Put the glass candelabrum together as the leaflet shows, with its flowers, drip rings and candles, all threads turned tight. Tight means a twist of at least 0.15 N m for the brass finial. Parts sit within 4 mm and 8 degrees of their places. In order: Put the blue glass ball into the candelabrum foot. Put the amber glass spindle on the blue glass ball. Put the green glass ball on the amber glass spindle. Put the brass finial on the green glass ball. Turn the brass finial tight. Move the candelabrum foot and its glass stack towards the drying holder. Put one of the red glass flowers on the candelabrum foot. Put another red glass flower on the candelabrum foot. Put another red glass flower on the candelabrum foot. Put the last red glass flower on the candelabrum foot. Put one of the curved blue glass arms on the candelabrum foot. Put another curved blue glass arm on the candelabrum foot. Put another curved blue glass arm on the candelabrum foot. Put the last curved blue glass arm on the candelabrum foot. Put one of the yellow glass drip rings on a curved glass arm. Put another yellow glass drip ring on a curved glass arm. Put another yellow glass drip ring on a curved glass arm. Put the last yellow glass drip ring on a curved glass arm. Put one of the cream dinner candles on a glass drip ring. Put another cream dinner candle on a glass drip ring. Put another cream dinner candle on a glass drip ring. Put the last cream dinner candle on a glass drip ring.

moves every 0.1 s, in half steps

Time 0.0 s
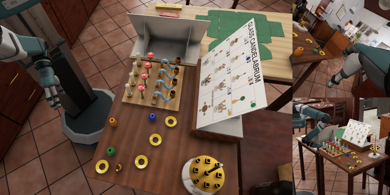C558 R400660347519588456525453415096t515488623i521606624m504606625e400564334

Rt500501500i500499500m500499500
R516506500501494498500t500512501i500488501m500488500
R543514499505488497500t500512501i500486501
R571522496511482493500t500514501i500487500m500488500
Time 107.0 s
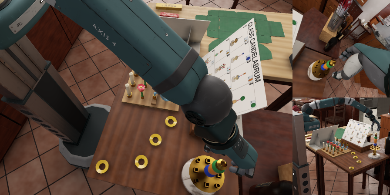C558 R543618275494600503584507446054t515512624i521581625m504582626e451527330

R539524493488498483500
R521518497
R510510500
R504504501
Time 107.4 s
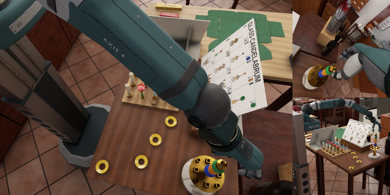C558 R547621275500600500585500447054t515512624i521581625m504582626e453532330

hold
hold
hold
R498520499
R496542499
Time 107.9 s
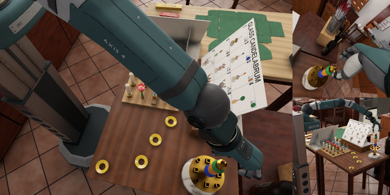C558 R547622275500600500585500447054t515512624i521581625m504582626e453534330

R497558497
R498560499
R498562499
R500560500
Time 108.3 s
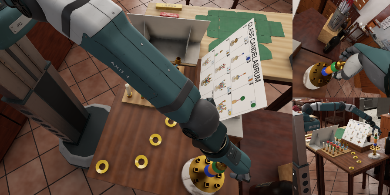C558 R547635274499600500585500447054t515512624i521581625m504582626e453544329

R500548500
R500532500
R500516500
hold
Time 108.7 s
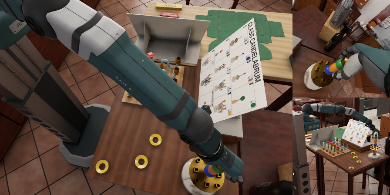C558 R547643274500600500585500447054t515512624i521581625m504582626e453553329

hold
Rt501506500i500495500m500495499
hold
Ri500495500m500495500
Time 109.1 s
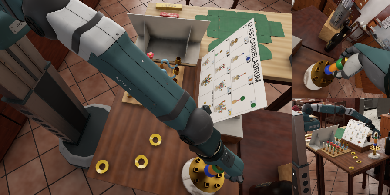C558 R547643274500600500585500447045t515517624i521577625m504577625e453553329

Rt500504500i500496500m500496500
Rt500504500i500496500m500496500
Ri500496500m500495500
Rt500504500i500496500m500496500
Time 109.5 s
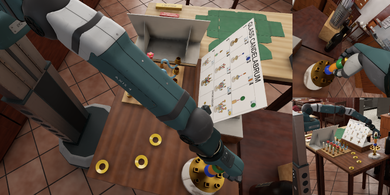C558 R547643274500600500585500447036t515521624i521572625m504572625e453552329

Rt500504500i500496500m500496500
Rt500504500i501496500m500496500
Rt500504500i501496500m500496500
Rt500504500i500496500m500496500
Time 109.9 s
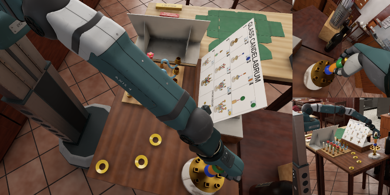C558 R547643274500600500585500447026t516525624i521567625m504567625e453552329

Rt500504500i500496500m500496500
Rt499499500i500496500m500495500
Rt500505498i500497499m500499499
Rt501517495i499492497m501496498
Rt502527491i499486495m501493497
Rt503527491i499484495m501492497
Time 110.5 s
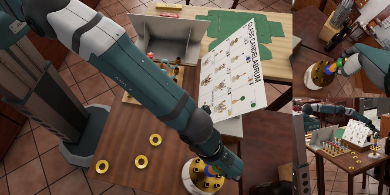C558 R547643274500600500585500447020t515529624i521564625m504565625e453553329

R500492500m500491497
R501486498t503525491i499484495m500490497
R501482498i499484494m500490496
R501478498
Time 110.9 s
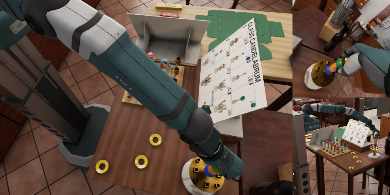C558 R547643275499600500585501447020t515529624i522563625m504565625e453551329

R501474498
R501470498
R501464498
R498458499
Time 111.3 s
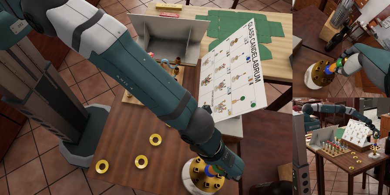C558 R547642274499600500585501447020t516529624i522563625m503565625e453550329

R498454499
R497454500
R497438500
R497440500
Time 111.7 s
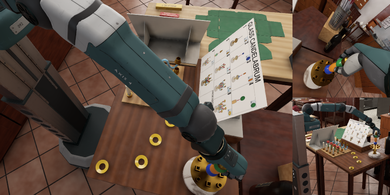C558 R547637274499600500585501447021t516529624i522564625m503565626e453544329

R497446500
R495460503
R499464502
hold
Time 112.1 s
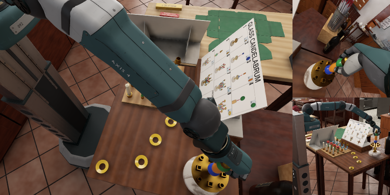C558 R547633274499600500585501447020t516529624i522564625m503565626e453540329

hold
hold
hold
hold
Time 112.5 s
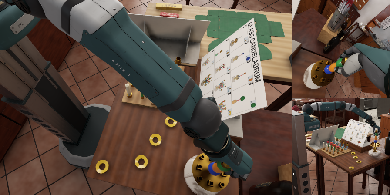C558 R547632274499600500585501447020t516529624i522564625m503565626e453540329

hold
hold
R493472502
R493470502
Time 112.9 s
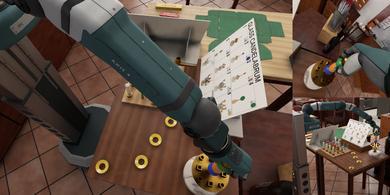C558 R547632274499600500585501447020t516529624i522564625m503565626e453540329

hold
hold
hold
hold
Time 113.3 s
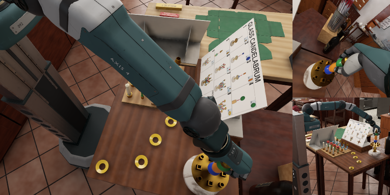C558 R547632274499600500585501447020t516529624i522564625m503565626e453539329

hold
hold
hold
hold
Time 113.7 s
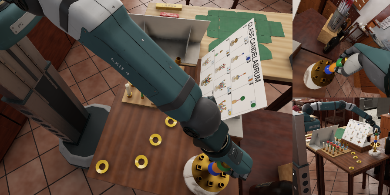C558 R547632274499600500585501447020t516529624i522564625m503565626e453539329

hold
hold
R489476507500500497500
R484476510
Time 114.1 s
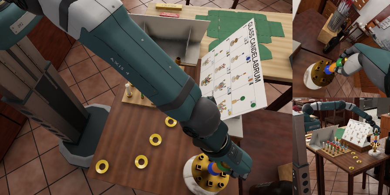C558 R546632275500600500584500446020t516529624i522564625m503565626e453538329

R481474513
R481474513
R480474512
R479476513500500500500
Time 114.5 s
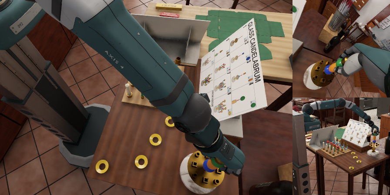C558 R543632277500600500584500446020t516529624i522564625m503565626e453532330

R477474515
R472474518
R471474520
R471474520
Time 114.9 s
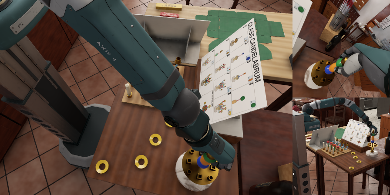C558 R538632280500600500584500446020t516529624i522564625m503565626e452526331

R467474522
R465474523
R461476525
R460476527
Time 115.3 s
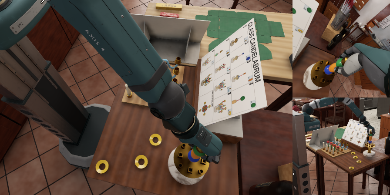C558 R531632285500600500584500446020t516529624i522564625m503565626e450518332

R460474527
R460474527
R460476527
R459478528
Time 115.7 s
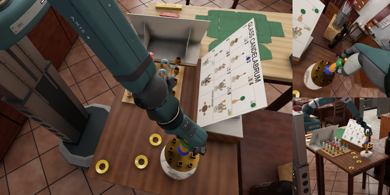C558 R523632290500600500584500446020t516529624i522564625m503565626e448512333

R460476527
R460478527
R460478527500498500500
R459478528
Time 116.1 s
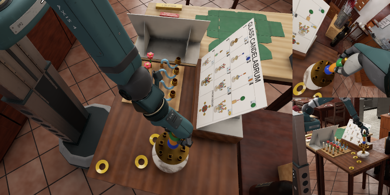C558 R515632296500600500585500447020t516529624i522564625m503565626e446506335

R460476527
R460478527
R459480528
R459480528
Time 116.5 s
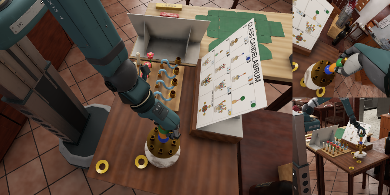C558 R507631301500600500585500447020t516529624i522564625m503565626e444502336

R460478527
R460478527
R460480527
R457482527
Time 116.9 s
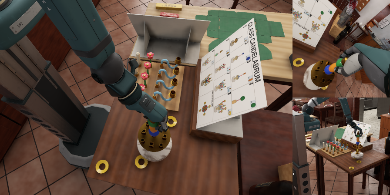C558 R499631307500600500585500447020t516529624i522564625m503565626e442498338

R458480525
R460480527
R459480528500498500500
R460480527
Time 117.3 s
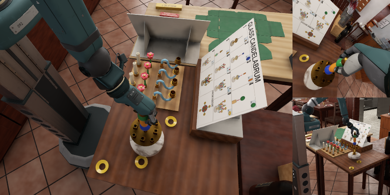C558 R491631312500600500585500448020t516529624i522564625m503565626e440495339

R460480527
R460482527
R460482527
R461482525
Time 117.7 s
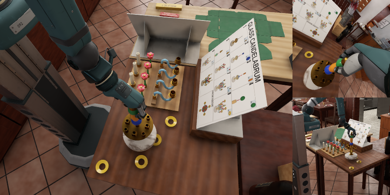C558 R483631318500600500585500448020t516529624i522564625m503565626e439493340

R465480523
R468480520
R469482519
R472482518
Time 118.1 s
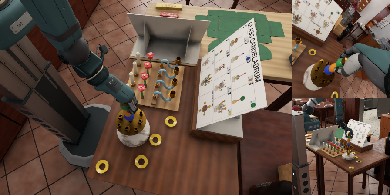C558 R476631322500600500585500448020t516529624i522563625m503565626e438491341

R476480516500498500500
R479480513
R480482512
R480482512
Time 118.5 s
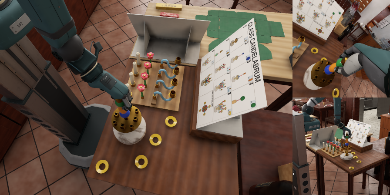C558 R472631325500600500586500448020t516529624i522564625m503565626e438491341

R483482512
R484484510
R486492507
R491500505
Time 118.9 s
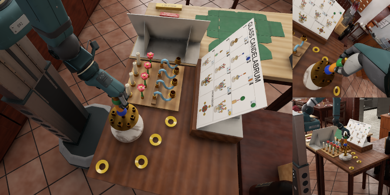C558 R469632327500600500586500448020t516529624i522564625m503565626e439492341

R496504502
R497504500
R497504500
R497504500
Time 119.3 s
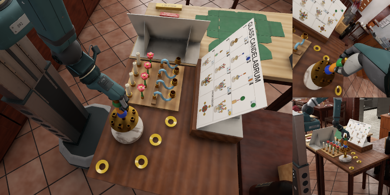C558 R469638327500600500586500448020t516529624i522564625m503565626e442497339

R497502500
R497498500
R496494502
R496492502
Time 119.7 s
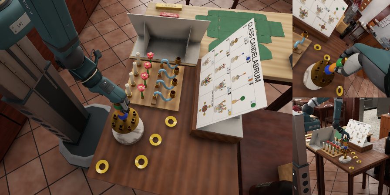C558 R469642327500600500586500448020t516529624i522564625m503565626e444501338

R497492500
R497492500
hold
R498506499t501520493i499488496m501493497
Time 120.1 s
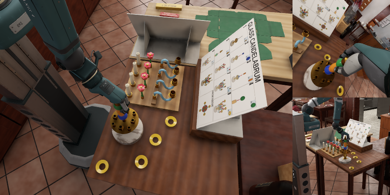C558 R469643327500600500586500449020t517529624i522563625m503565625e445502337

Rt500507498i500496499m500498499
Rt499499500i500503501m500503501
Rt499497500i500505500m500505501
R498500499t499496500i500506500m500507500
